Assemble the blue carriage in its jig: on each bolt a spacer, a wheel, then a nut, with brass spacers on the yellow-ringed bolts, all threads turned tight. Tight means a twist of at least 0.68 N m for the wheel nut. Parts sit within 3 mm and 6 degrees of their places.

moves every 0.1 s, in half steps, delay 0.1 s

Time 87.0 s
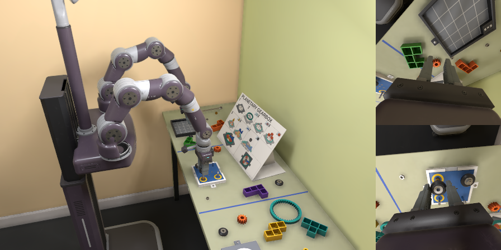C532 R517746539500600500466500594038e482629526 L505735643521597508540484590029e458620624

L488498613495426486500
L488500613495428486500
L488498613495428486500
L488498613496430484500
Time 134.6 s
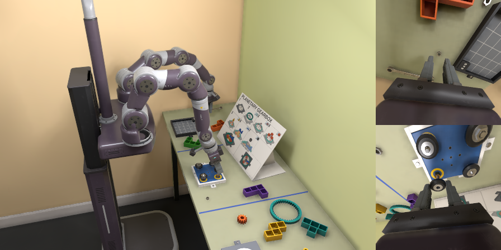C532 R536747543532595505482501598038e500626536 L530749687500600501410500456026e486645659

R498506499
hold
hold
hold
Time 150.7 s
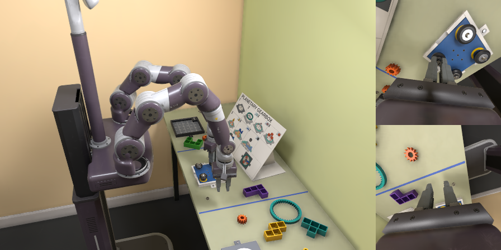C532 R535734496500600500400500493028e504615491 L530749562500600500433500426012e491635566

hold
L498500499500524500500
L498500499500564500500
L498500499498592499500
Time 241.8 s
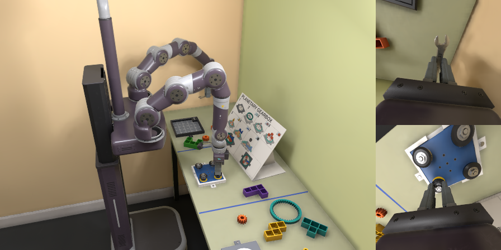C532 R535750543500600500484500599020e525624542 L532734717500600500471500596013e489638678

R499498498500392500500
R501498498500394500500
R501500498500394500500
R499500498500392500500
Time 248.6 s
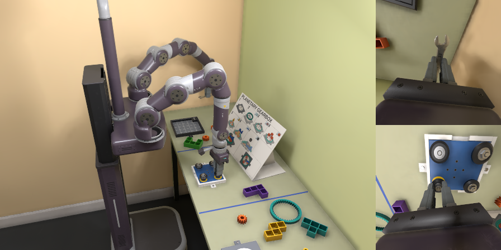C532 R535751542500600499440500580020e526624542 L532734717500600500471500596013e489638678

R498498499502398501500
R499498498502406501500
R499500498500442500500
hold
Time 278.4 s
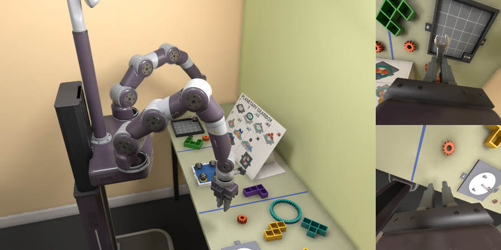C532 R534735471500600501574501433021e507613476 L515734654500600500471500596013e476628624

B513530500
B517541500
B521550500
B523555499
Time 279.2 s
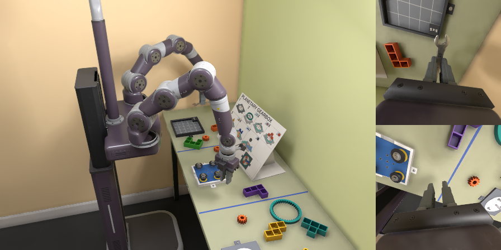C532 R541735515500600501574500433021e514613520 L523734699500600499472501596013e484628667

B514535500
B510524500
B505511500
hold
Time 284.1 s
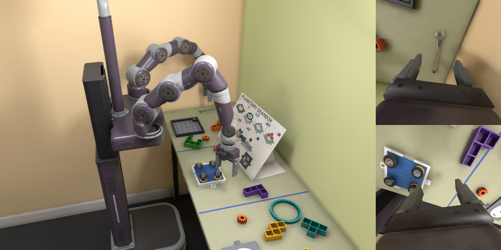C532 R543735527500600501574501433080e516613531 L532736717500600500471500596080e489636682

L499484498
hold
hold
hold
hold
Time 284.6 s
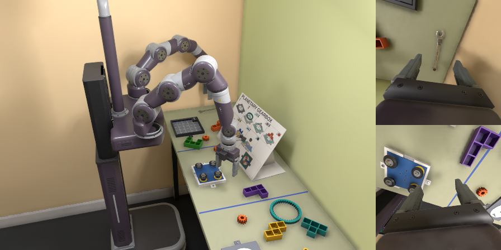C532 R543735527500600501574500433080e516613531 L532734717500600500471500596080e488635682

hold
R499498498
hold
R499498498
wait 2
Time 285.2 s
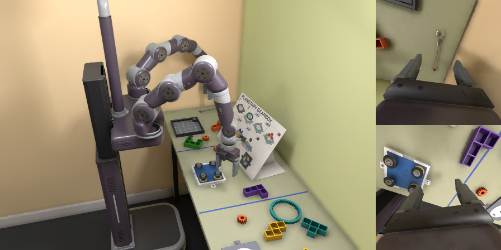C532 R543735526500600501574501433080e516613531 L532734717500600500471500596080e489635682

hold
hold
hold
hold
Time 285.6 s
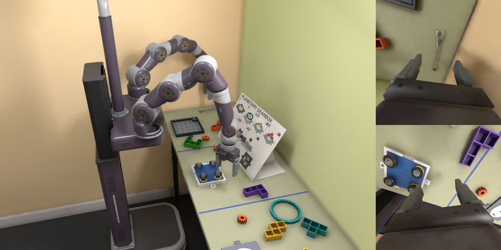C532 R543735526500600501574500433080e516613531 L532734717500600500471500596080e489635682

hold
hold
hold
hold
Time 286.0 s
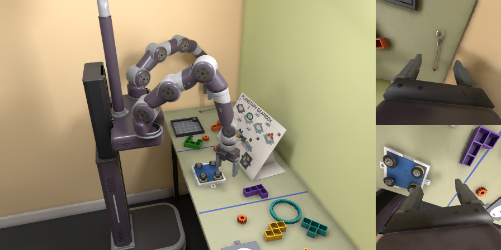C532 R543735526500600501574500433080e516613531 L532734717500600500471500596080e489635682

done
